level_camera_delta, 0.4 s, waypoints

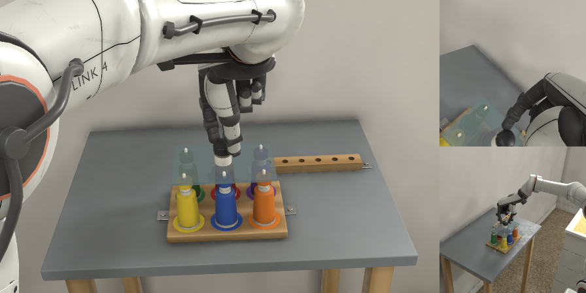R -16 470 726, -1 100 0, -21 0 98, 7, tips 10 47 176, 32 88 179, 10 63 99, -14 59 88, -31 58 78. Camera 627, -3 55 83, 100 5 0

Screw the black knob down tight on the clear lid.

R500500499500500500493t512497500i490501500m500500499r500500500l500500499
